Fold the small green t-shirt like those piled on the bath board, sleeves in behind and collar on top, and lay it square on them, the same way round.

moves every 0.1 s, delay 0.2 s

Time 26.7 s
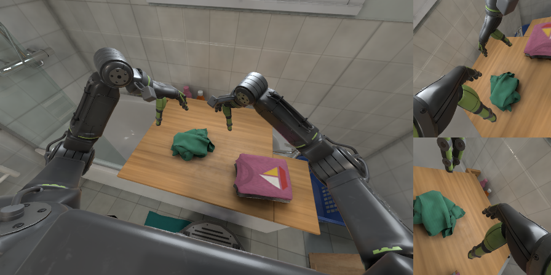C552 R515603358500600499463501593096t515489623i521604625m504604625r488605622l472603603e583583291 L469587346500600500429500430096t515512623i521394624m504394625r487393622l472396602e405590301 E512552

R479520516501486500500t500502501i500498501r500498500 L491500499500499500500
R481521515501486501500t500501500i500499500m500499500r500499500 L489500499500499500500
R482522513501487501500r500499500l500499500 L488500499
R484524512500487500500t500506501i500498500m500498500r500499500 L488501499500498500500
R486526511500488500500t500502500i500501499m500498500r500498500 L487501500
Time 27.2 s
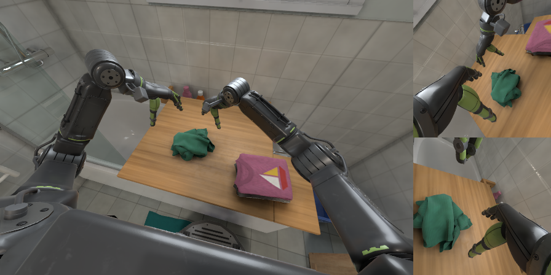C552 R503614367500600500440500580095t515491624i521600626m504603625r488603622l472601604e572583295 L464588346500600500430500428096t515512623i521394624m504394625r487393622l472396602e401589298 E512552

R489525509501490500500t500507502m500498500e482498503 L486501500500498500500
R491524506501491500500t500499500e485495504 L486501500500498500500
R494518504501493501500t500502501i500505499m500498500e489495503 L489501499
R497512503501496501500t500509501i500500501m500496500e491497502 L493500499501499500500
R499506501t500498499i500504498m500499500e495499501 L496499499
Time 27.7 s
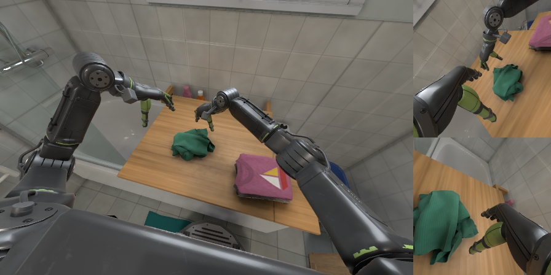C552 R496628372500600500425501566087t515497626i521596627m504601625r488601622l473597606e562583297 L456589346500600500433500426096t515512623i521394624m504394625r487393622l472396602e396588293 E512552

R501501499500499500500t500502500i500502499m500499500 L499499499
Rt500492498m500502500
R501498499
hold
hold
